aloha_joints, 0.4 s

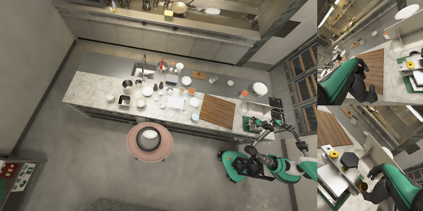R joints 75 7 -56 86 41 -94 44, 531 71 263, 0 0 -100, 96 27 0, 42, tips 15 18 124, 24 75 125, 6 75 125, -10 40 66, -21 39 60. L joints 119 76 -94 112 73 -89 56, 465 358 330, 0 1 -100, -92 -39 0, 26, tips 16 -18 106, 17 -76 107, 6 -43 74, -10 -40 66, -21 -39 59. Torso joints 375. Base. Camera -174 1575 1925, 37 2 -93, 18 -98 5
[2.073, 1.334, -1.637, 1.961, 1.276, -1.554, 0.971, 0.27, 0.016, -0.018, 0.106, 0.017, -0.076, 0.107, 0.006, -0.043, 0.074, -0.010, -0.040, 0.066, -0.021, -0.039, 0.059, 1.315, 0.123, -0.977, 1.501, 0.707, -1.646, 0.771, 0.44, 0.015, 0.018, 0.124, 0.024, 0.075, 0.125, 0.006, 0.075, 0.125, -0.010, 0.040, 0.066, -0.021, 0.039, 0.060, 0.375, 0.000, 0.000, 0.000]

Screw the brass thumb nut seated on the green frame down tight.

[2.073, 1.334, -1.637, 1.961, 1.276, -1.554, 0.971, 0.27, 0.016, -0.018, 0.106, 0.016, -0.076, 0.108, 0.006, -0.043, 0.074, -0.010, -0.040, 0.065, -0.021, -0.039, 0.058, 1.258, 0.145, -1.003, 1.533, 0.675, -1.610, 0.787, 0.44, 0.016, 0.018, 0.124, 0.024, 0.075, 0.125, 0.006, 0.074, 0.125, -0.010, 0.040, 0.066, -0.021, 0.039, 0.060, 0.375, 0.000, 0.000, 0.001]
